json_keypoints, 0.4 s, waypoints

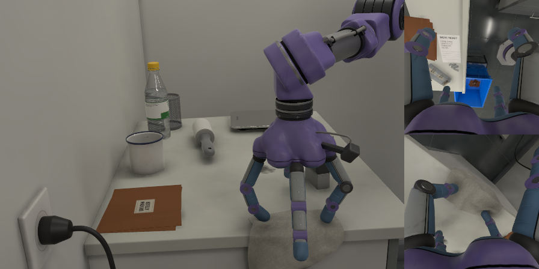R 769 -240 18, 0 1 -100, 54 -84 -1, 86, tips 0 -54 178, 143 0 160, 0 51 178, -144 0 159. L 737 258 187, 0 0 -100, 0 -100 0, 195, tips 0 110 179, 110 0 179, 0 -110 179, -110 0 179. Camera 1394 99 408, -72 -62 -32, -64 77 -6
{"right": {"points": [769.6, -240.5, 137.7, 740.6, -195.4, 18.1, 797.5, -284.4, 17.3], "thumb": [0.0, -54.3, 178.3], "index": [143.4, 0.0, 159.7], "middle": [-0.1, 51.0, 177.7], "ring": [-143.6, 0.0, 159.5]}, "left": {"points": [736.4, 258.1, 307.1, 736.6, 150.3, 187.2, 736.5, 365.7, 187.0], "thumb": [0.0, 109.8, 178.8], "index": [109.9, 0.0, 178.8], "middle": [0.0, -109.9, 178.8], "ring": [-109.9, 0.0, 178.8]}}

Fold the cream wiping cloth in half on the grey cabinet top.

{"right": {"points": [770.7, -239.1, 135.4, 738.7, -189.8, 15.6, 801.9, -287.7, 15.1], "thumb": [0.0, -55.9, 178.7], "index": [145.5, 0.0, 157.6], "middle": [-0.1, 60.3, 179.5], "ring": [-146.1, 0.0, 157.2]}, "left": {"points": [736.6, 257.9, 307.0, 736.9, 150.1, 187.1, 736.7, 365.5, 186.9]}}
